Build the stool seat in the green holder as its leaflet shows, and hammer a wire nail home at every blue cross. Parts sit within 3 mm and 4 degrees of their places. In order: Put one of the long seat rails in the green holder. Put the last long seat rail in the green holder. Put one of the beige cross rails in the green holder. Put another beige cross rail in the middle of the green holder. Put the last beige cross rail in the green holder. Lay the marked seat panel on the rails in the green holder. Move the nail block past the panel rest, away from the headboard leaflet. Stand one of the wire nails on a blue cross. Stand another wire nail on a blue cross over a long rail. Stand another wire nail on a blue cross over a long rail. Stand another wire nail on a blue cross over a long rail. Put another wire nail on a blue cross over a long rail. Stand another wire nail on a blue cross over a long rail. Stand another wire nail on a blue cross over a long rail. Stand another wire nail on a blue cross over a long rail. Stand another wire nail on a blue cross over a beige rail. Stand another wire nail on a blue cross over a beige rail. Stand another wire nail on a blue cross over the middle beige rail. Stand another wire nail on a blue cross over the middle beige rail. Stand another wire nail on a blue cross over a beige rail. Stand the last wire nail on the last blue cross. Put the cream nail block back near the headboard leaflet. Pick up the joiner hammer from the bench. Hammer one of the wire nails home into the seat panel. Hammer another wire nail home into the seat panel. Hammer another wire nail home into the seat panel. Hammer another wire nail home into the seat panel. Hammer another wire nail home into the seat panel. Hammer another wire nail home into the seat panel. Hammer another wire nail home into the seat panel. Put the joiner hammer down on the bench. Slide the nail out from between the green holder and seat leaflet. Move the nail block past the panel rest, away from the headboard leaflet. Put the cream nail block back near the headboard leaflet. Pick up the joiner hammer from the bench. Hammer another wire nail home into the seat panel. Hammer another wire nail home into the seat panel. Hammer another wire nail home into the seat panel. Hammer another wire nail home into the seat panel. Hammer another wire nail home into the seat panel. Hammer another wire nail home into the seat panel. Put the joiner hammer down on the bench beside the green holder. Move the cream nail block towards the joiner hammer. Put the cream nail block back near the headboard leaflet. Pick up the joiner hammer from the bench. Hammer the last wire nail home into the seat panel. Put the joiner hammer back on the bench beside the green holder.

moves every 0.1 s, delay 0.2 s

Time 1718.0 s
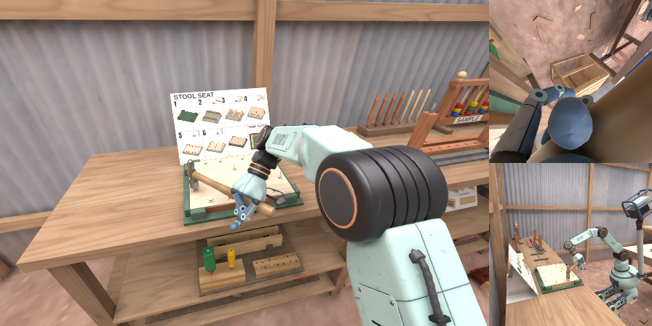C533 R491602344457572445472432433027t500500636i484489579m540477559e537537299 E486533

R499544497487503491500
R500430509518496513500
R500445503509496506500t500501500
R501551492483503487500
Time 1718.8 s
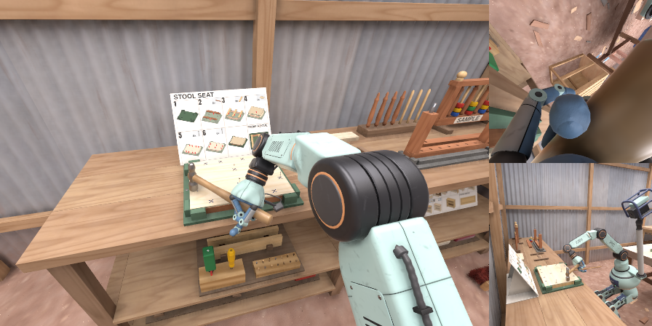C533 R491612343460570441467429438028t500500636i484490578m540477560e536541301 E486533

R501589490474506480500
R499544500487503491500
R501460507509498506500t500500499
R499457505504497503500m443529457
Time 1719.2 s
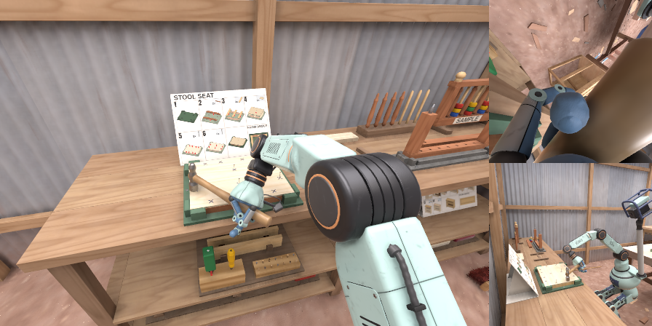C533 R490616343461569439465428440028t500500636i484490578m540476565e535542302 E486533

R500483503500499500500t500501498i529523442
R500503500t500502498
R500504500498501499500t500499501
hold
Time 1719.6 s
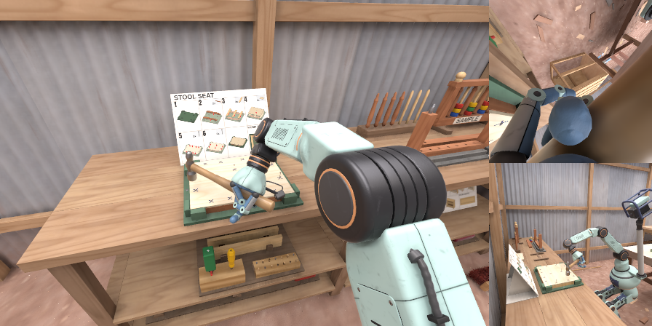C533 R491604345459571443469430435028t500501635i484489579m540477560e537538299 E486533

hold
R500498500503500502500
hold
hold
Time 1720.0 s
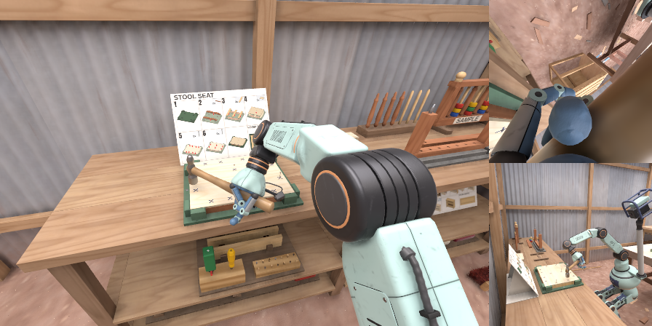C533 R491605345460570441467429438028t500499636i484489579m540477560e537539300 E486533

R501499500503500502500
hold
hold
R500499501
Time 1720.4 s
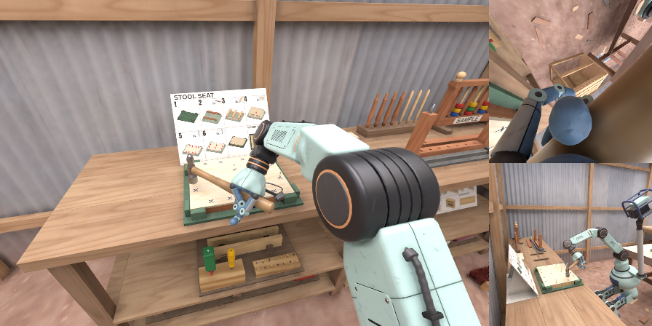C533 R491605345460570441468429437027t500499636i484489579m540477560e537539300 E486533

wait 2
R500498500503500502500
R500481501508498505500
R500449504516496511500t500501500
R500478499508498505500t500501499
